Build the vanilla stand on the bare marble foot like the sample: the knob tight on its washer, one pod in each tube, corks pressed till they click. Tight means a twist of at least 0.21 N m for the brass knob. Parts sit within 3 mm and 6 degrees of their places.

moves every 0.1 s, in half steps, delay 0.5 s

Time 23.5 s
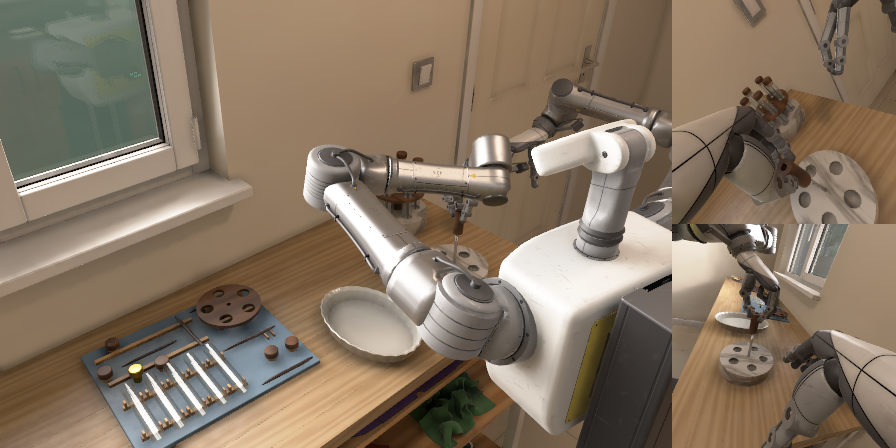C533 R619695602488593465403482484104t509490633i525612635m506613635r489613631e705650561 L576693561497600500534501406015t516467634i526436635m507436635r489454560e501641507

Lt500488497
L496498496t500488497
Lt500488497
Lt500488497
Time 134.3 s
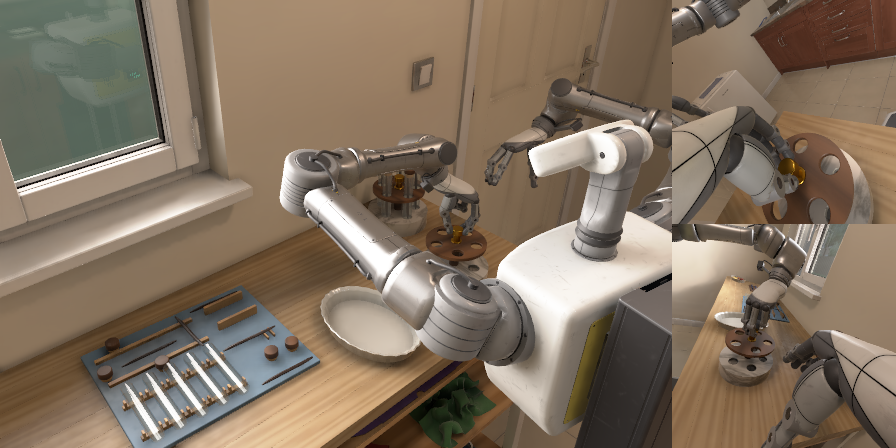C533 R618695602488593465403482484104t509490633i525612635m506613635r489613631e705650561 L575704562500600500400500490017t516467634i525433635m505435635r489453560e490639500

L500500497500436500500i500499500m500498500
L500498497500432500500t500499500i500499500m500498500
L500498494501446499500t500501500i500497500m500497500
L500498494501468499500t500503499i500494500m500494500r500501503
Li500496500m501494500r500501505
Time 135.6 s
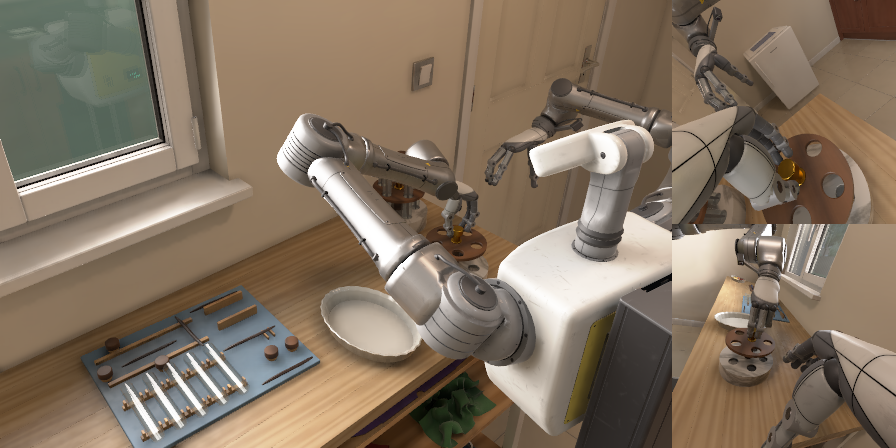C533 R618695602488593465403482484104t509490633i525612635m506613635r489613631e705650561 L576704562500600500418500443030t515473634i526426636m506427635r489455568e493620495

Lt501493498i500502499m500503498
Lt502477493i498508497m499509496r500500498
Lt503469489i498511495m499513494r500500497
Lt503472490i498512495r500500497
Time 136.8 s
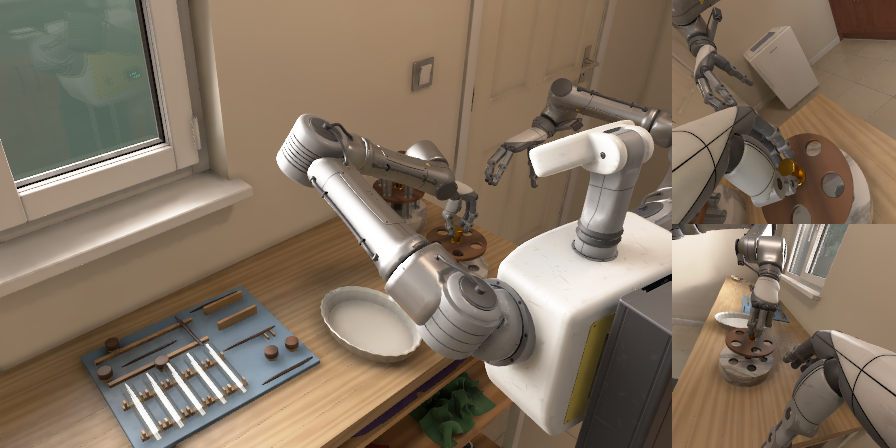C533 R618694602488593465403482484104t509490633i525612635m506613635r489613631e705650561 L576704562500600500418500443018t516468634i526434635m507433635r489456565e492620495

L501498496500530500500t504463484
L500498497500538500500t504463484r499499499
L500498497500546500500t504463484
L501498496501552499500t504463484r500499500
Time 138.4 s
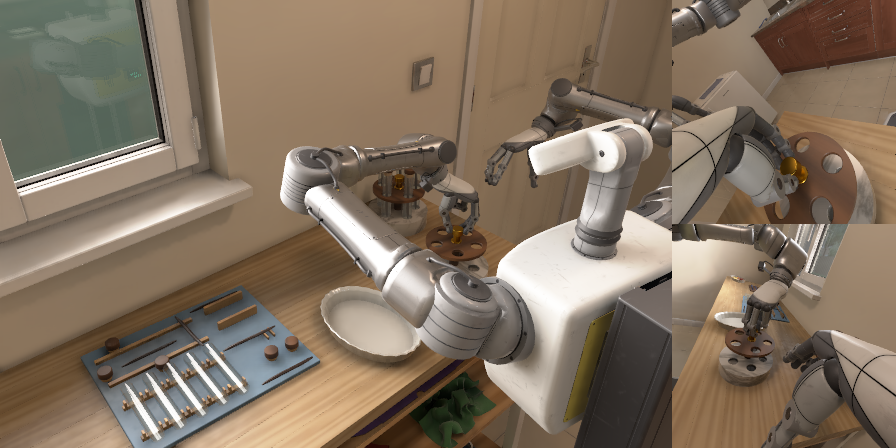C533 R618695602488593465403482484104t509490633i525612635m506613635r489613631e705650561 L575704562500600500400500490017t516467634i526432635m506436635r489453560e491638500

Lt500499500i500499500m501499500
Lt500500499i500497500m500498499
Lt500503499i500494500m500492499r500501503
Lt499506500i500492500m500488500r500502506
Li500495500r500503507
Lt500502501m500496501r500502507
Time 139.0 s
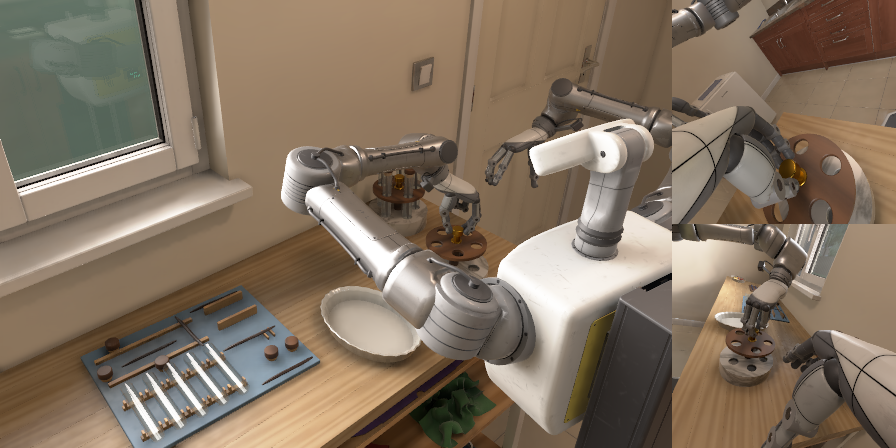C533 R619694602488593465403482484104t509490633i525612635m506613635r489613631e705650561 L576704562500600500400500492023t515471634i526430635m507434635r489453560e491638500

hold
L500496497m500501500r500500503
L500480497m500501500
L499464496
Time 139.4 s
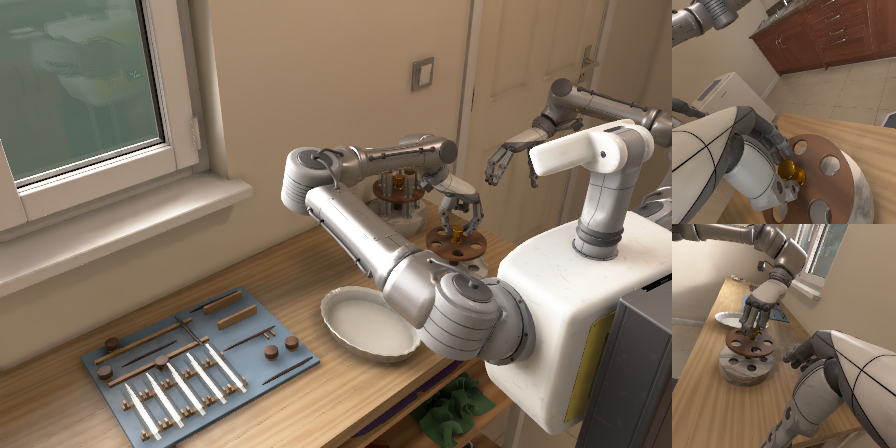C533 R619694602488593465403482484104t509490633i525612635m506613635r489613631e705650561 L576704561500600500400500492035t514475634i526424635m507424635r489455565e491638500

L499468496
hold
hold
hold
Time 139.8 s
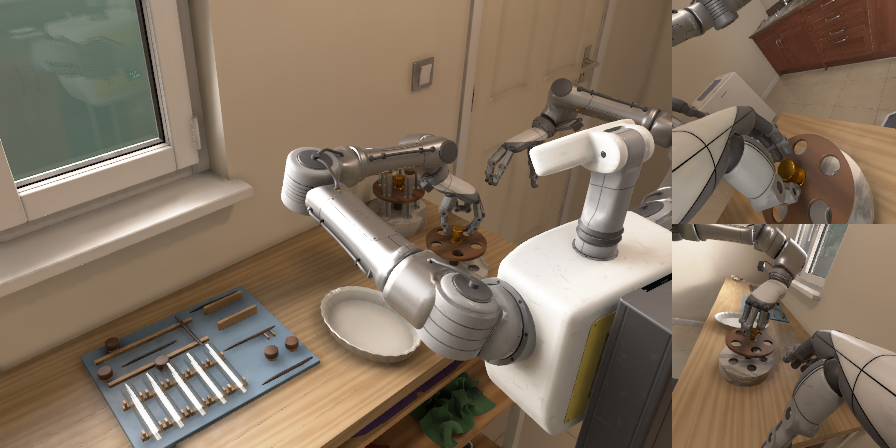C533 R618695602488593465403482484104t509490633i525612635m506613635r489613631e705650561 L576704561500600500400500492037t514476634i526423635m507422635r489456571e491637500

Li500499500
Lt499507501i498491502m499508496
Lt497519501i496478502m498524478
Lt495528500i493471500m499529457
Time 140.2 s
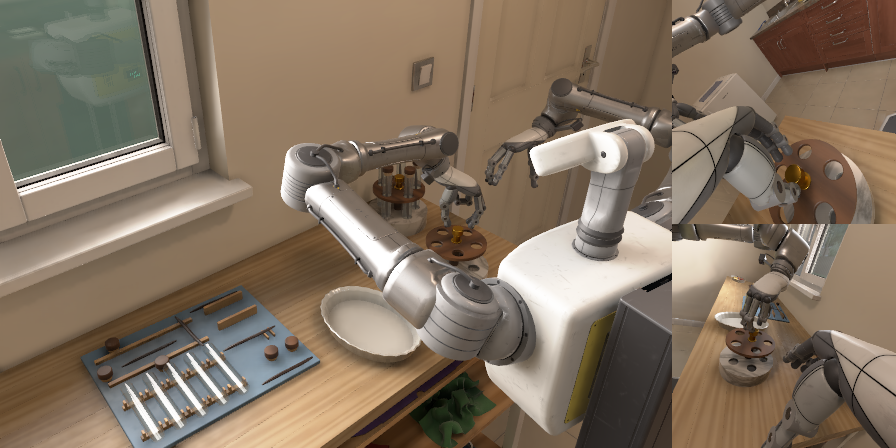C533 R618695602488593465403482484104t509490633i525612635m506613635r489613631e705650561 L576699561500600500400500492037t514476634i526423635m507423635r489456571e491636500

Lt496527498i494475497m501520456
Li494486497m501505470
Lm501500487
Lm501500495
hold
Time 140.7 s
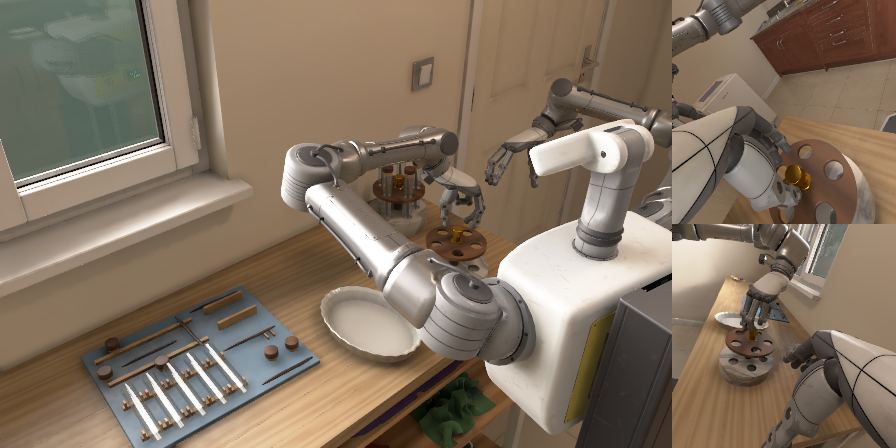C533 R618694602488593465403482484104t509490633i525612635m506613635r489613631e705650561 L576699561500600500400500492048t512488636i523407638m505441621r489456571e491636500

Lm500500499
L496488496t501495501i500508502
L490474493501498501500t501491501i500512502
L464468479500496503500t502489501i500514501e481472476
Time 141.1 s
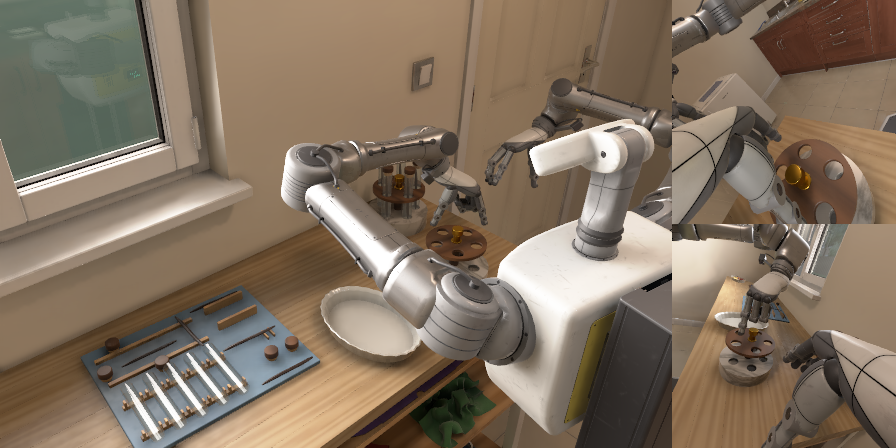C533 R618695602488593465403482484104t509490633i525612635m506613635r489613631e705650561 L576699561500600500400500492073t509510633i516388634m507453582r489456571e491636500

L428476459497492506500t502490500i500511500
L396490443497488509500t501491500i500509500
L382504434496486510500t501491500i500509500e429488421
L378514433494486511500t502490500i500510500e433492417
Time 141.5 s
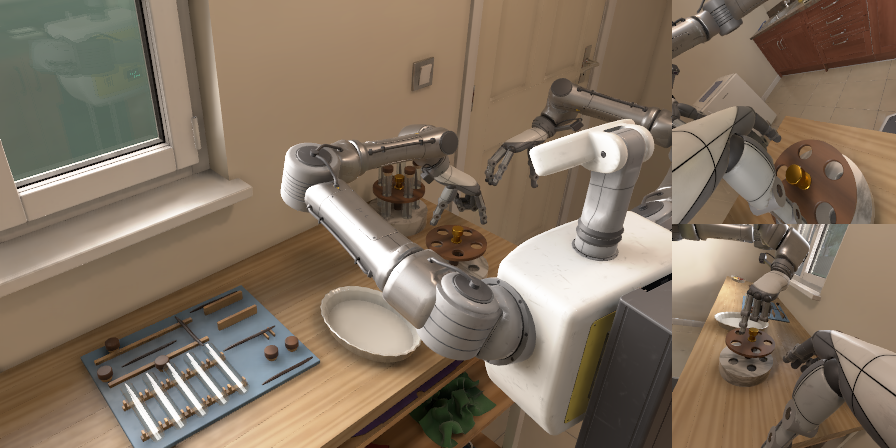C533 R618695602488593465403482484104t509490633i525612635m506613635r489613631e705650561 L575697561500600500400500491065t509505634i516395636m507453580r489456571e490635499

L379520434494486511500t502491500i500510500e439494414
L379522434494486511500t501491500i500510500e444498411
L379520434494486511500t501491500i500506500e450498408
L378518433494486511500t501492500i500506500e456502408
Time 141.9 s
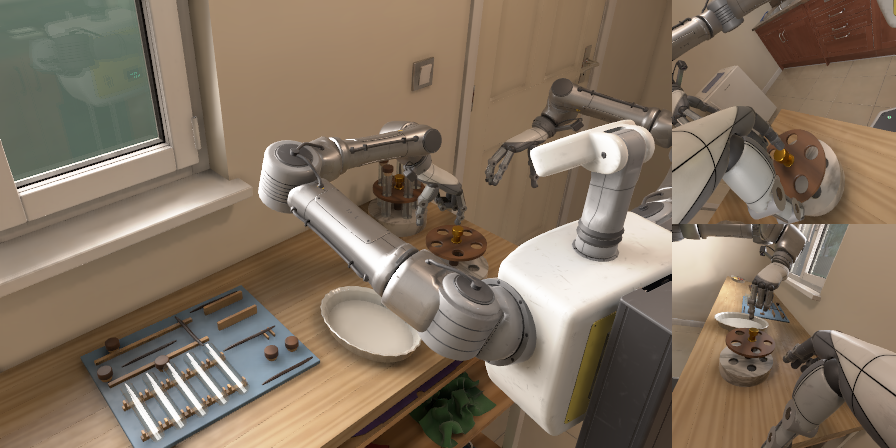C533 R618694602488593465403482484104t509490633i525612635m506613635r489613631e705650561 L557694551495600499401495484046t511493634i516409636m507453580r489456571e478629485

L378520433494486511500t501492500e461504408
L378520433496486510500t500495499i501512498m500500499e467504408
L378520433496486510500t500501500i500502500m499500500e474506413
L376520434494486511500t500499500m499500500e480506415
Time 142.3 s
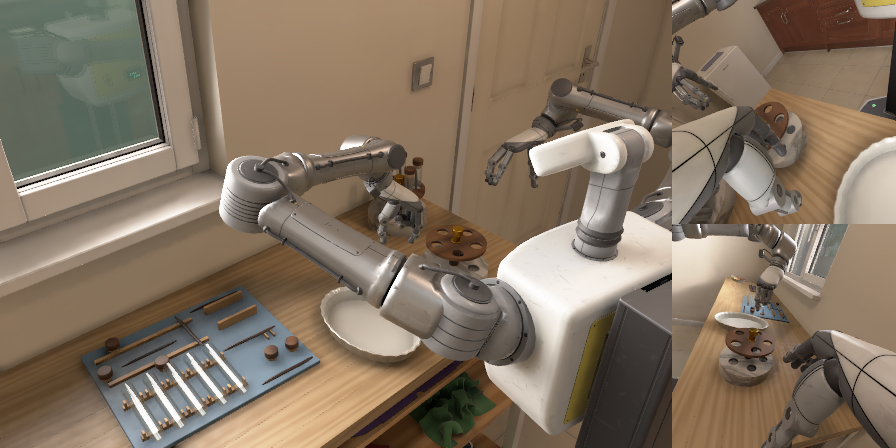C533 R619695602488593465403482484104t509490633i525612635m506613635r489613631e705650561 L532699539488599495404487474028t513482634i516420636m507453580r489456571e466628466

L376520434494486511500m500500501e485508421
L378520436494486511500e490506425
L379520434494486511500e492508428
L378520433494486511500e495508434
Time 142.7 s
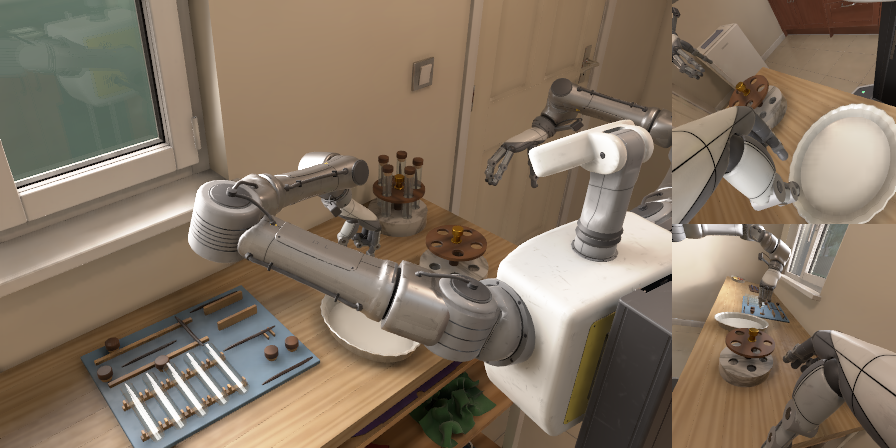C533 R618694602488593465403482484104t509490633i525612635m506613635r489613631e705650561 L507703525483598491408480465017t514475634i517429635m507453580r489456571e458628445

L376520434494486511500e498508439
L376520434494486511500e500508446
L378520436496486513500e501508453
L384520439496486513500
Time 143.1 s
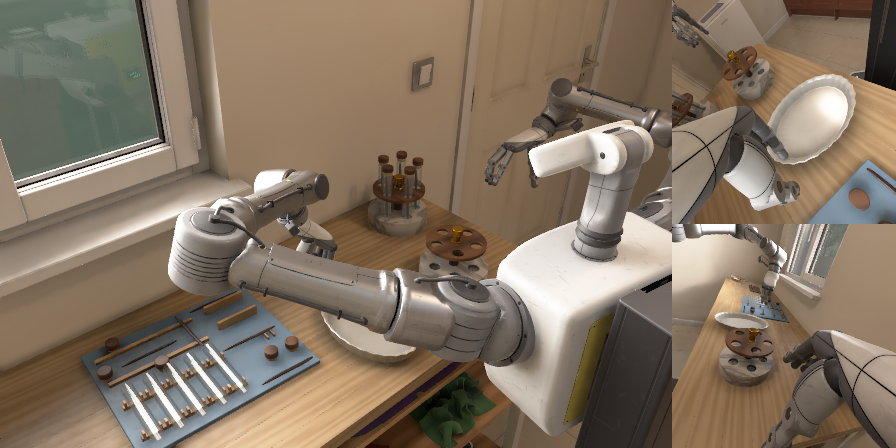C533 R618694602488593465403482484104t509490633i525612635m506613635r489613631e705650561 L482707512477596485414473457019t514474634i517425636m507453581r489456571e456630428

L392522441496488510500
L411528451497490509500
L435538467497492509500
L463538480
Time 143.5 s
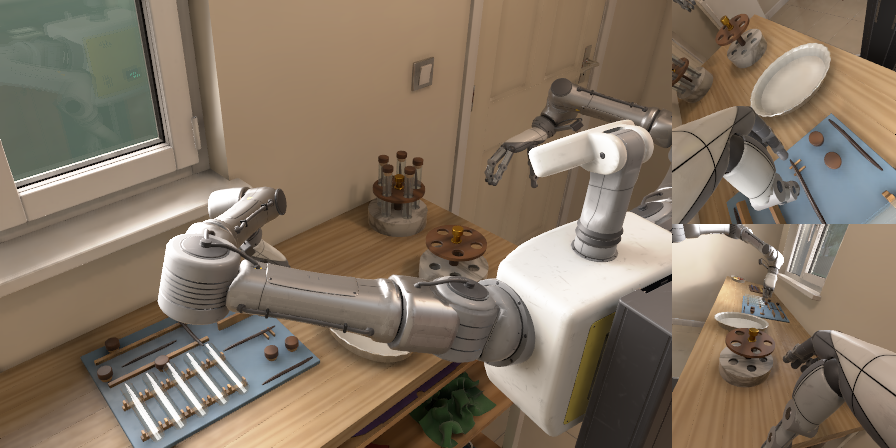C533 R618694602488593465403482484104t509490633i525612635m506613635r489613631e705650561 L457711499472594480421466449018t515474634i517425636m507453581r489456571e456631415

L486530492
L497518497
hold
hold
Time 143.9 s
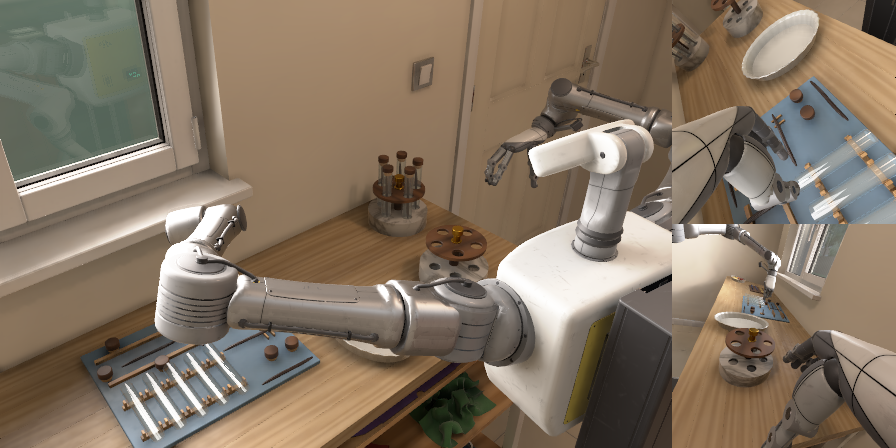C533 R618694601488593465403482484104t509490633i525612635m506613635r489613631e705650561 L438717489469592476427461444018t515474634i517425636m507453581r489456571e456633410

hold
hold
hold
L503498500
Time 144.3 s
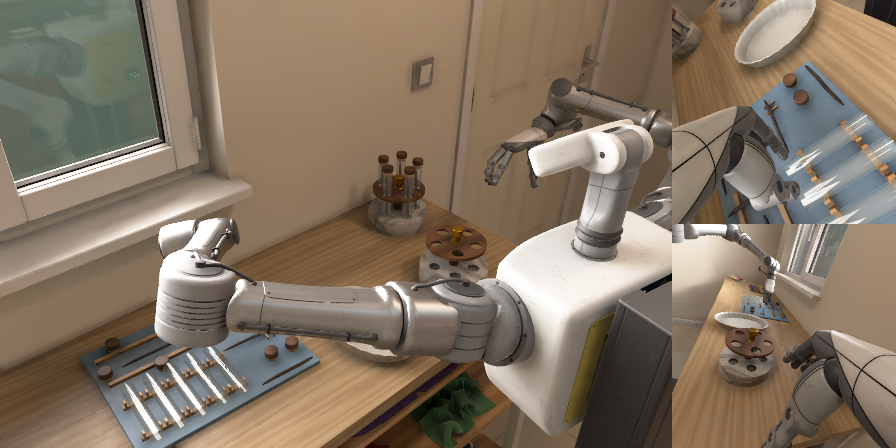C533 R618694601488593465403482484104t509490633i525612635m506613635r489613631e705650561 L436722488468591475428459444018t515474634i517425636m507453581r489456571e455635411

L504498501
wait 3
L500502497
L500510497
L501520499
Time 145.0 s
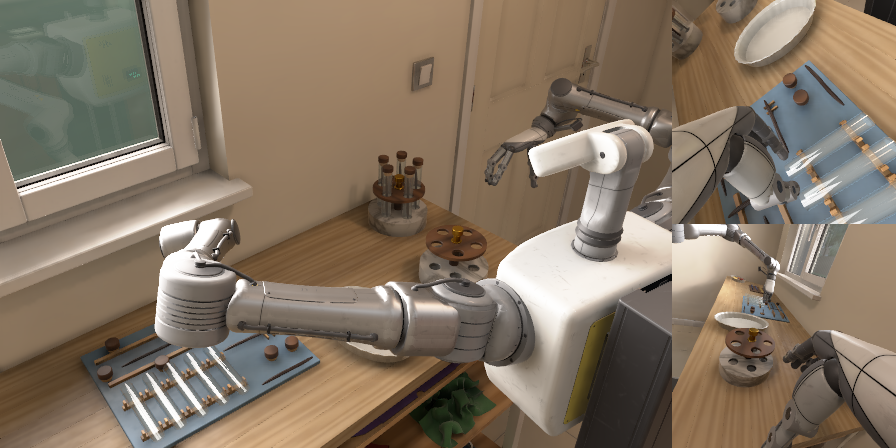C533 R618694601488593465403482484104t509490633i525612635m506613635r489613631e705650561 L436721488468591475428459444018t515474634i517425636m507453581r489456571e455635411

L501530499
L501534499e496508518
L503532497
L503522500
L501516499
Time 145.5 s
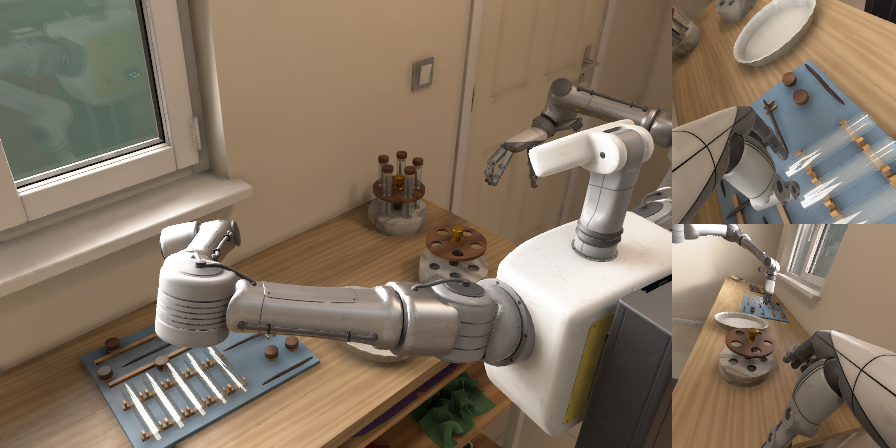C533 R618694601488593465403482484104t509490633i525612635m506613635r489613631e705650561 L436724488468591475428459444018t515474634i517425636m507453581r489456571e455636411

hold
hold
hold
Lt500498500i499503499
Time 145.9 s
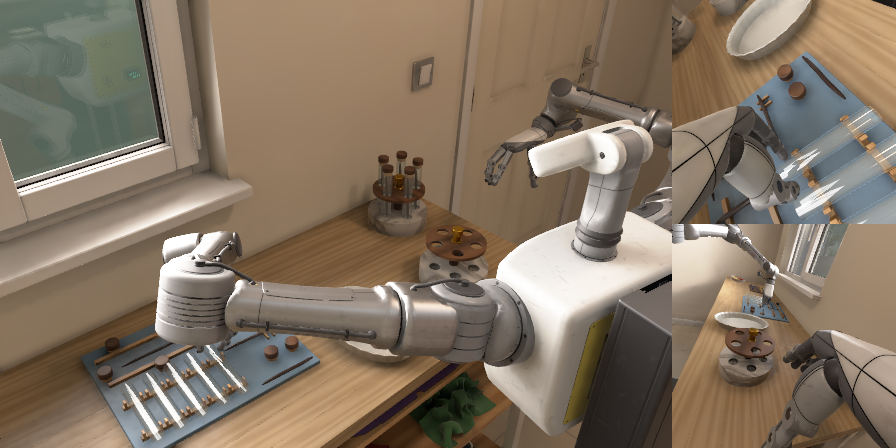C533 R618694602488593465403482484104t509490633i525612635m506613635r489613631e705650561 L436731488468591475428459444018t515474634i517425636m507453581r489456571e455637413

Lt501495500i500507499
Lt501495500i500506500
Lt501495500i500504500
Lt500499500i500501500m500500499
Lt500495498i501505498m500500498r500500499
Lt500494498i501507498m500500496r500500497
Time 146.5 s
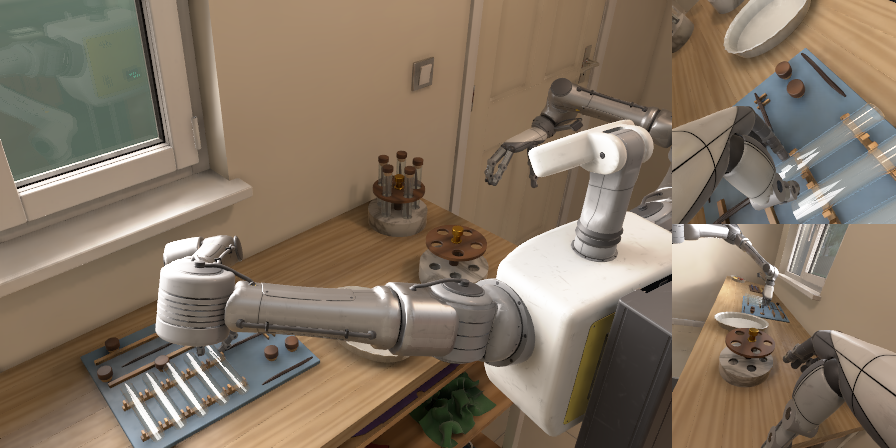C533 R618694601488593465403482484104t509490633i525612635m506613635r489613631e705650561 L436731488468591475428459444015t515472634i516428635m507453581r489456571e454638414

Lt501492498i501508498
Lt501493499m500500497r500500497
Lt501493499m500500497r500500497
Lt501493499m500500497r500500497
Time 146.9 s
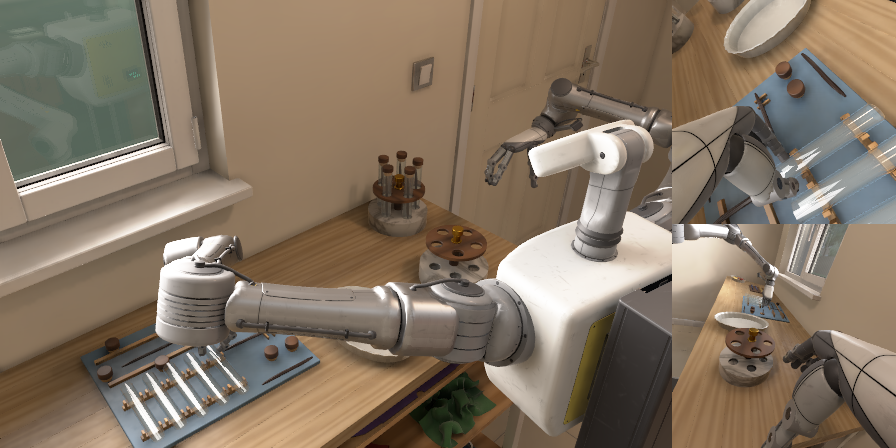C533 R618694601488593465403482484104t509490633i525612635m506613635r489613631e705650561 L436731488468591475428459444011t515470634i517431635m507453579r489456570e454638414

Lt501493498m500500497r500500497
L504494499t501493498m500500497r500499497
L506488497
L507476496503500497500t501493499m500500497r500499498
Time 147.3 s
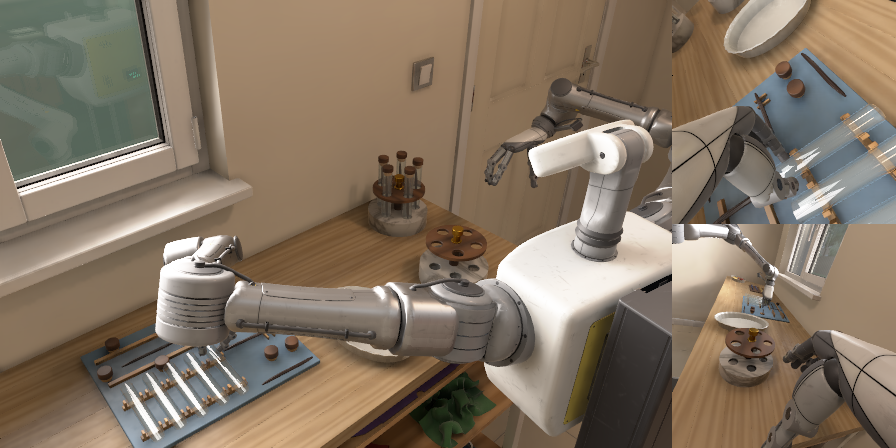C533 R618694601488593465403482484104t509490633i525612635m506613635r489613631e705650561 L436731488468591475428459444011t515470634i517431635m507453576r489456567e454638414

L510464493504500493500
L510450487510500487500
L508442480513500484500
L507436473515500479500
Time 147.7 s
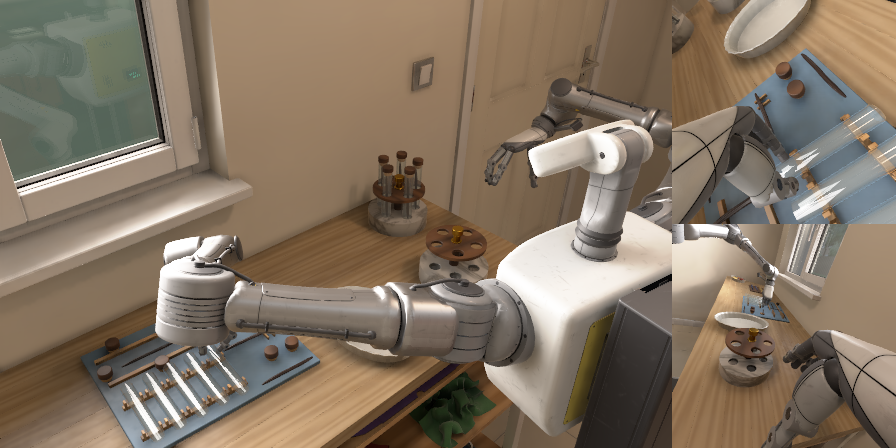C533 R618694602488593465403482484104t509490633i525612635m506613635r489613631e705650561 L437730488468591475428459444011t515469634i517431635m507453572r489455563e455637413

L510434470517500477500
L514432463518500476500
L518432459518498473500
L520428460517500474500
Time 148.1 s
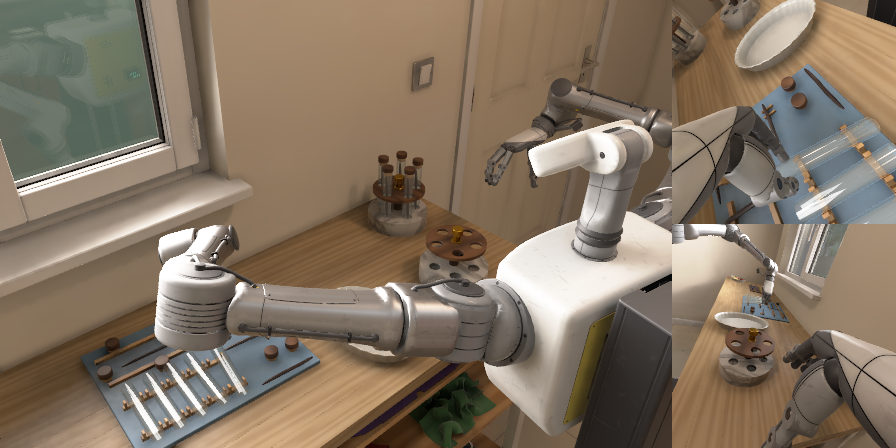C533 R618694602488593465403482484104t509490633i525612635m506613635r489613631e705650561 L439721487474595481425468442011t515469634i516431635m507453570r489455562e456635407

L520424466514500480500
L514422480
L507424490503500494500
L503440497
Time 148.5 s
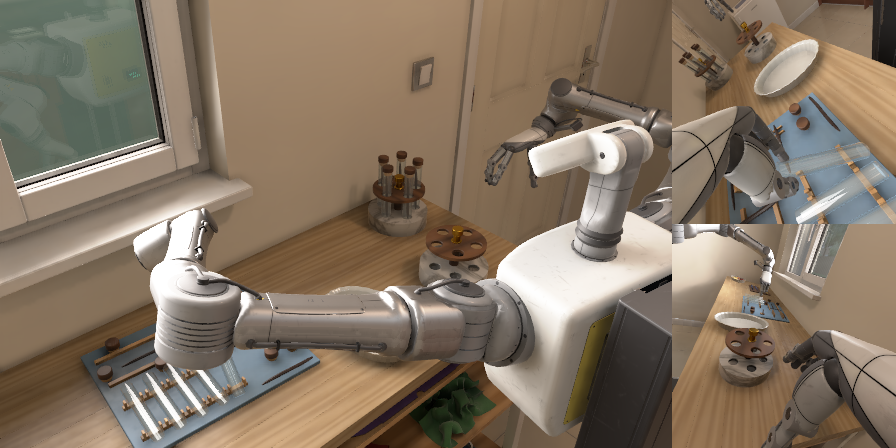C533 R618694601488593465403482484104t509490633i525612635m506613635r489613631e705650561 L442707479493600495421491439011t515469634i516431635m507453570r489455562e460631395

L501460499
L501480499
hold
hold
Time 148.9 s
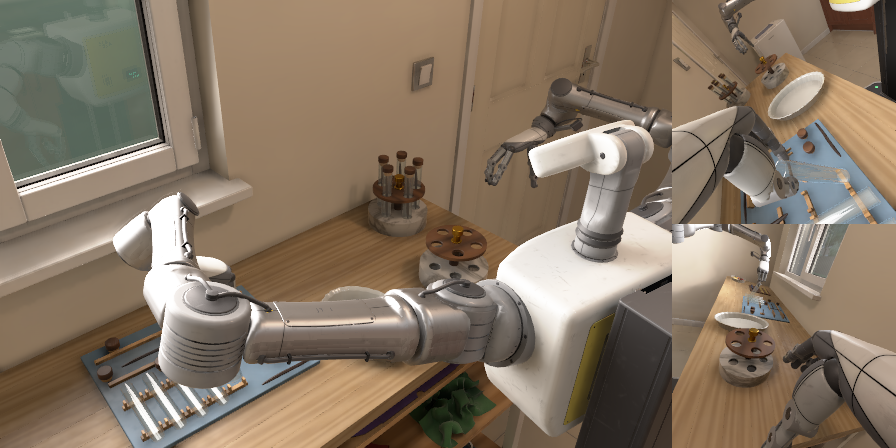C533 R618694601488593465403482484104t509490633i525612635m506613635r489613631e705650561 L445693476499600500421500439011t515469634i516431635m507453570r489455562e464629388

hold
hold
L517496511497496503500t500490497i501510497m500499500r500499500
L537494525493494507500t501481494i503519494m500499501r500499501
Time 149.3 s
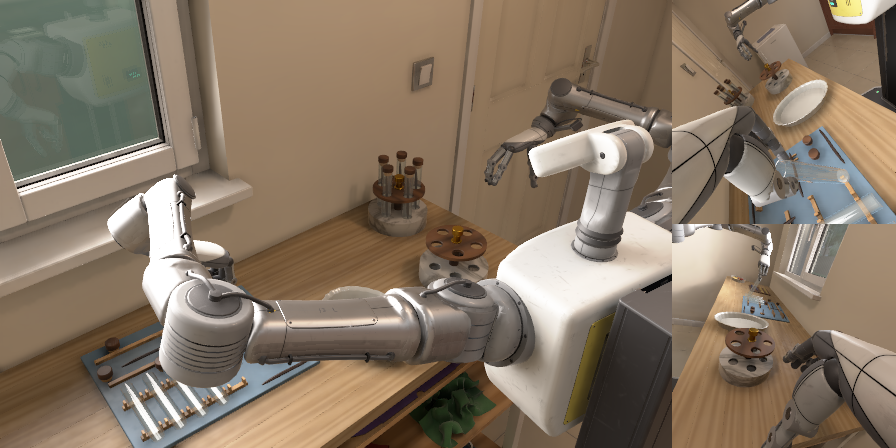C533 R618694601488593465403482484104t509490633i525612635m506613635r489613631e705650562 L445688476500600500421500439011t515469634i516431635m507453570r489455562e464628388

L570488546486490514500t503470489i505529488m500499500r500499500
L597486564483484520500t503470489i506530488m500500499
L617482578483480523500t503470489i504530487m500500498r500500498e486482554
L621482583483480523500t503470488
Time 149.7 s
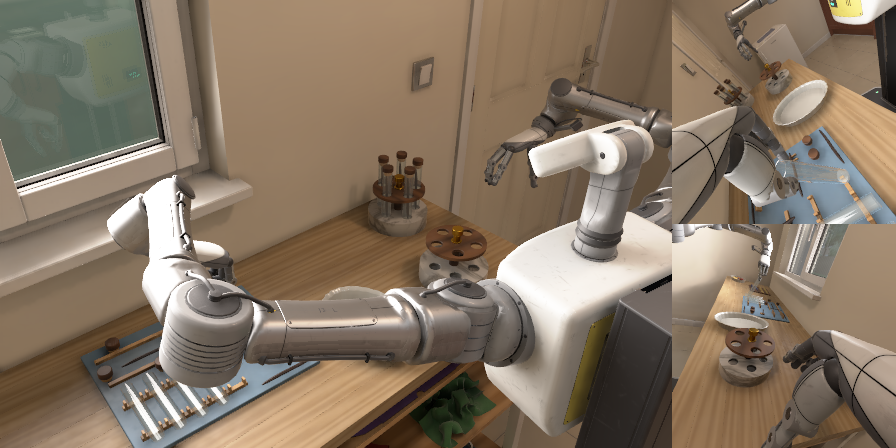C533 R618694601488593465403482484104t509490633i525612635m506613635r489613631e705650561 L446688477500600499422499438011t515469634i516431635m507453570r489455562e464628388

L621482583486480523500t503469488r500499499
L621486583487478521500t503470488
L619484581492478520500t503470488
L619484581494478517500t503470488m500499499e500470637
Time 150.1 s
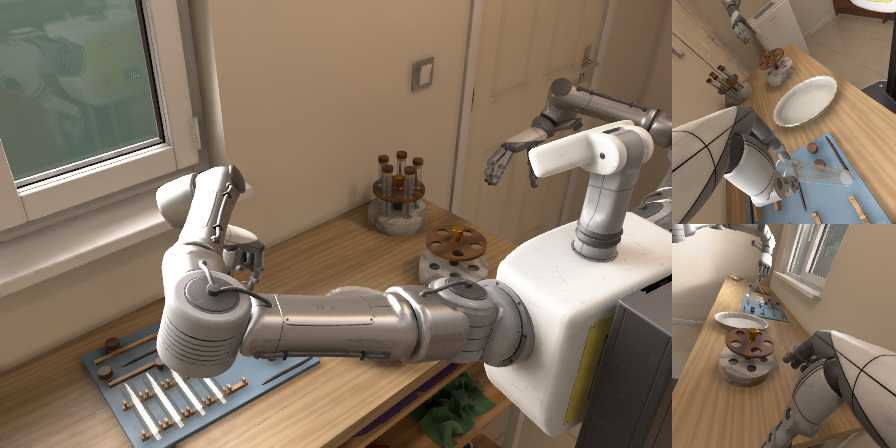C533 R618694601489593465403482484104t509490633i525612635m506613635r489613631e705650561 L463686489488598487429482431010t515468634i516432635m507452569r489454562e462627394

L619484578497478517500t503470489r500500499e514464643
L619484578500478517500t503470489e528464645
L618484577507478516500t503470488e541466641
L617484578511478514500t503470488e550468634
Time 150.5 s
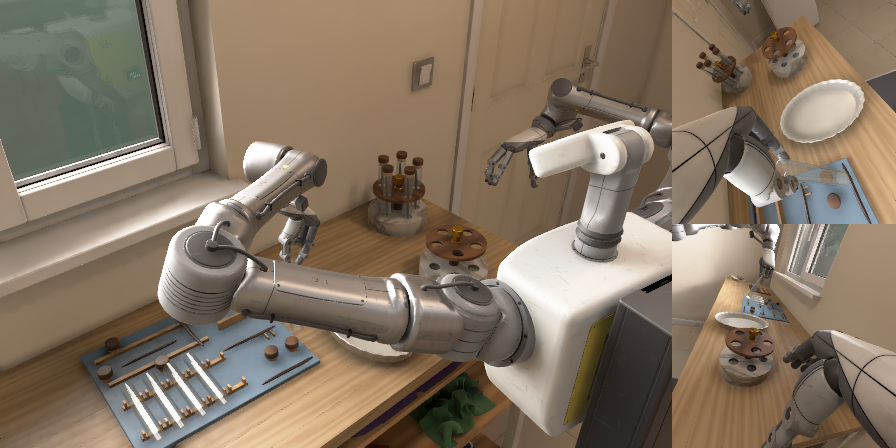C533 R618694602489593465403482484104t509490633i525612635m506613635r489613631e705650562 L486682505475594475444465425009t516468634i517432635m507452568r489453561e459622416

L617484576517478511500t503470488e559470625
L615484574524478510500t503470488e567474617
L615484574531480508500t503470488e571476607
L614484573537480508500t503470488
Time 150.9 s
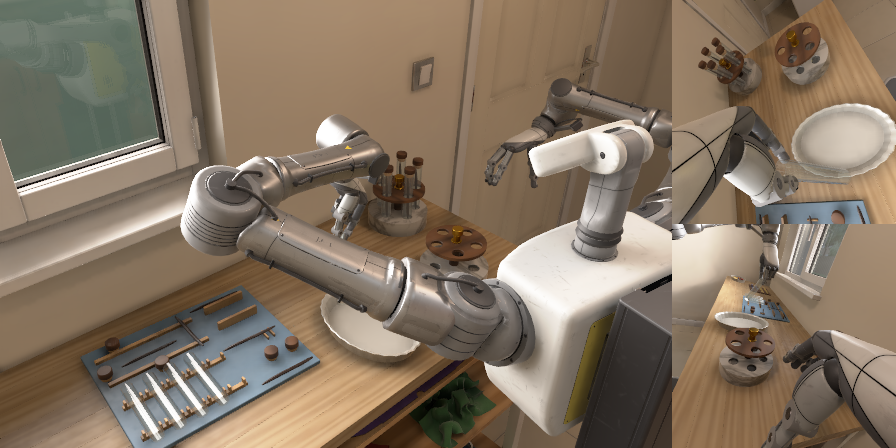C533 R618695602489593465403482484104t509490633i525612635m506613635r489613631e705650561 L511679522468590470462459417010t516468634i517432635m507451567r489453560e464614446

L612484571540480508500t503470488
L609486569538482507500t503470489
L597490562534484505500t503470489
L578494552528486505500t503470488e585496564
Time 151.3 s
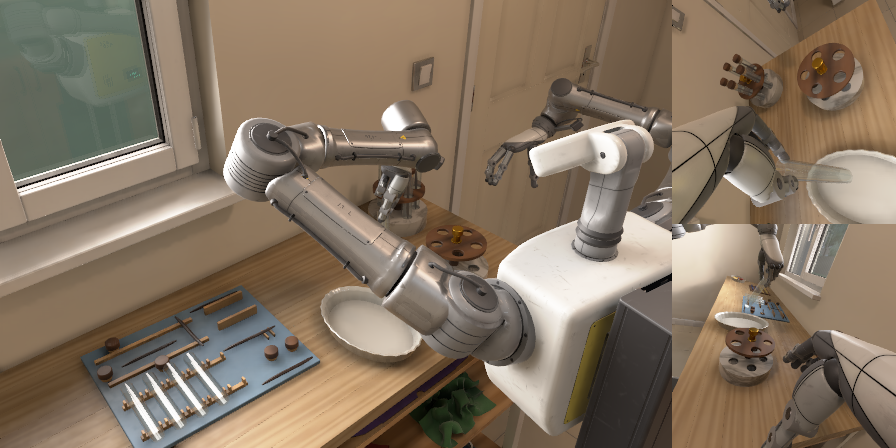C533 R619695602488593465403482484104t509490633i525612635m506613635r489613631e705650561 L535676538465591478478469407010t516468634i517432635m507451567r489453560e478608470

L550500532520490503500t503470488
L523504514510496501500t503470488
L503504503t503470488
L496502499503500500500t503470488
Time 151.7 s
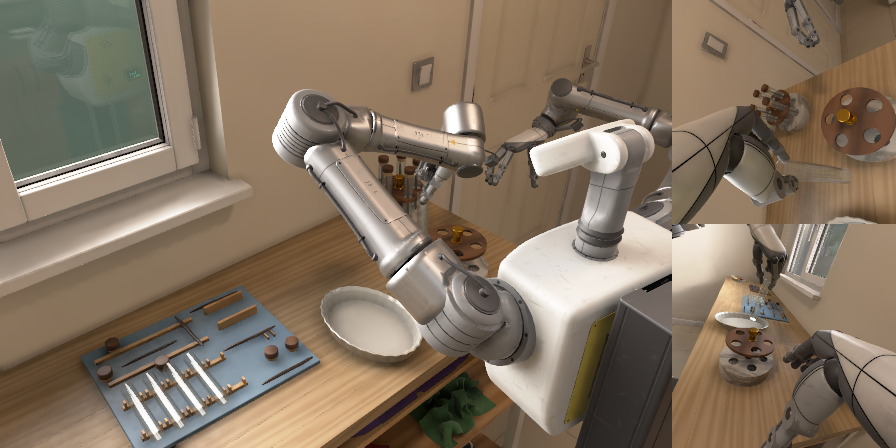C533 R619695602488593465403482484104t509490633i525612635m506613635r489613631e705650561 L559674555461592498493495400010t516468634i517432635m507451567r489453560e496605489

Lt503470489
Lt503470489
Lt503470489
Lt503470488
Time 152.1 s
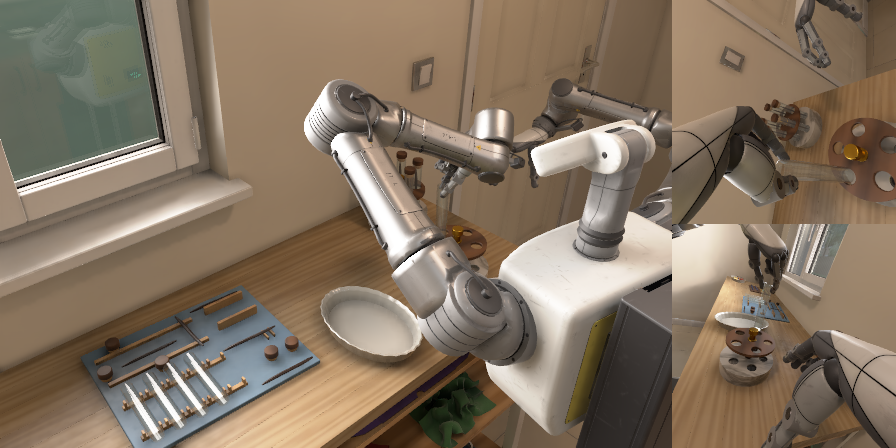C533 R619694602488593465403482484104t509490633i525612635m506613635r489613631e705650561 L564675559459591503496501400010t516468634i517432635m507451567r489453560e504605494

L497498494t503470488
Lt503470488
Lt503470488
Lt503470489
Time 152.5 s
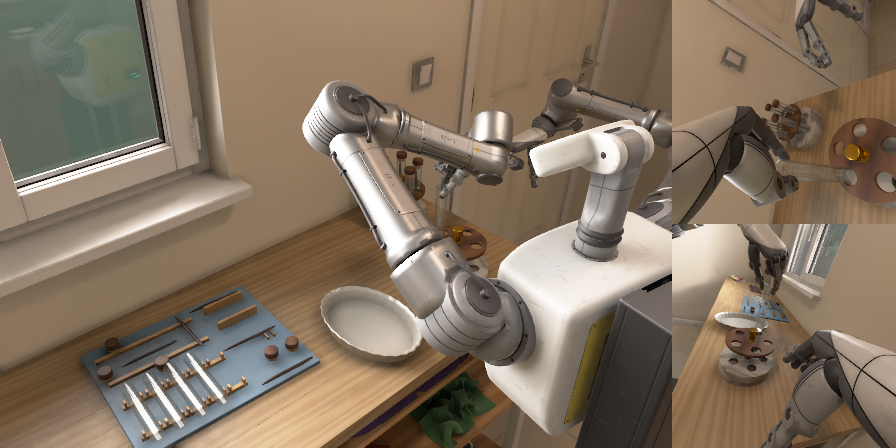C533 R619695602488593465403482484104t509490633i525612635m506613635r489613631e705650561 L564675559459591504496502400010t516468634i517432635m507451567r489453560e504605494

Lt503470489
Lt503470489
L499500496t503470488
L499504496501500501500t503470488
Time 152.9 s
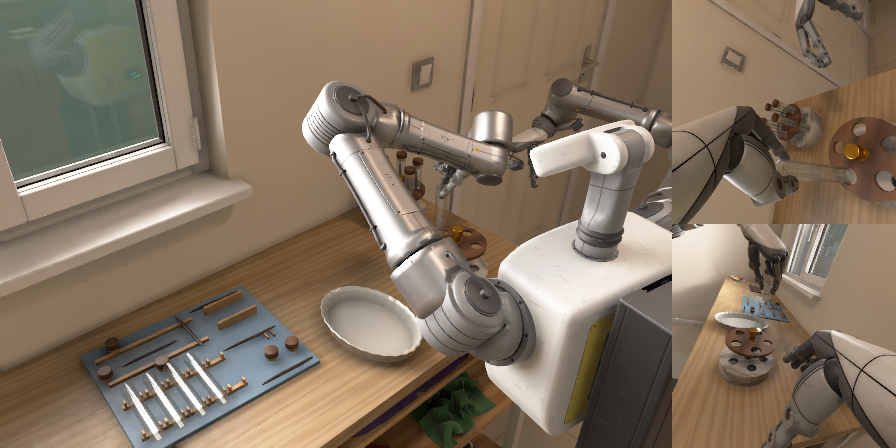C533 R618694602488593465403482484104t509490633i525612635m506613635r489613631e705650561 L564675559459591504496502400010t516468634i517432635m507451567r489453560e504605494

L499508496t503470488
L500508497t503470488
L500506497t503470489
L500504497t503470489
L499504496t503470489
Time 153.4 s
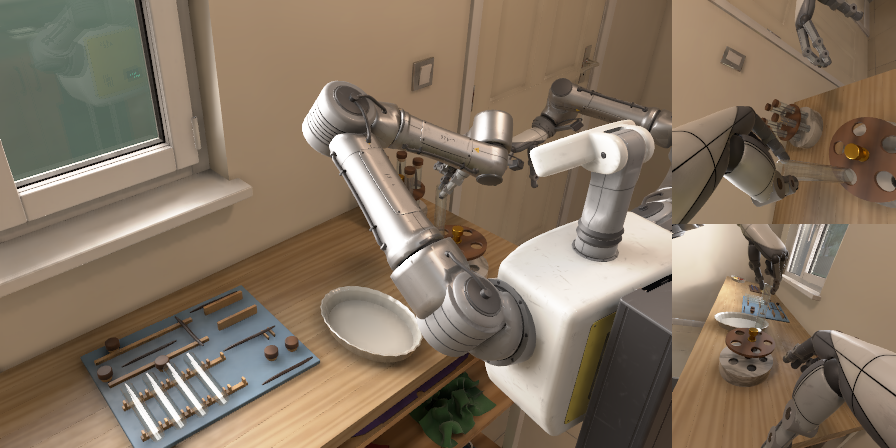C533 R619695602488593465403482484104t509490633i525612635m506613635r489613631e705650561 L564675559459591504496502400010t516468634i517432635m507451567r489453560e504605494

L499506496t503470488
L499506496t503470488
Lt503470488
Lt503470489
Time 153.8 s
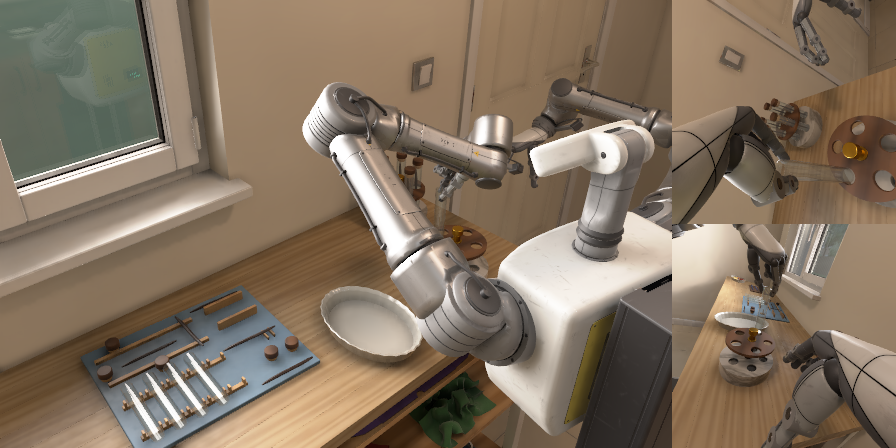C533 R618695602488593465403482484104t509490633i525612635m506613635r489613631e705650561 L564677559459591504496503400010t516468634i517432635m507451567r489453560e504606495

L500498497t503470489
Lt503470489
L500502497t503470488
L499510496t503470488
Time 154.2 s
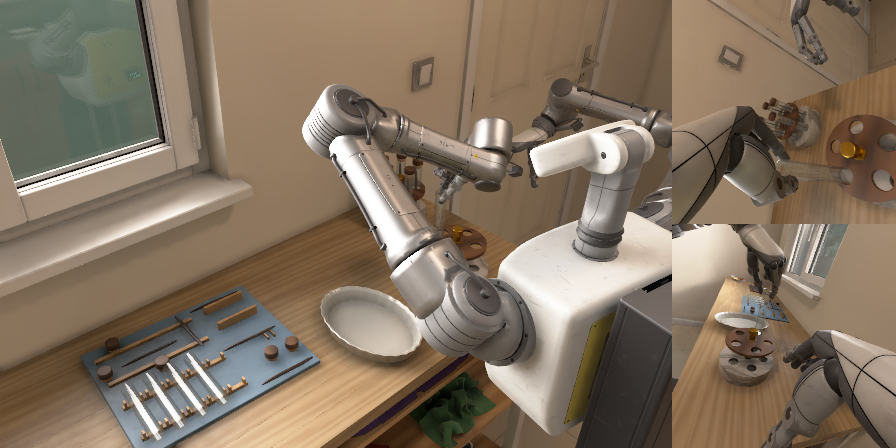C533 R618695602488593465403482484104t509490633i525612635m506613635r489613631e705650561 L564678558459591504496503400010t516468634i517432635m507451567r489453560e504607496

L499524496t504470488
L500540497t504470489
L500550497t503470489
L501556496501500501500t503470489e506532523
L501550496t504470489
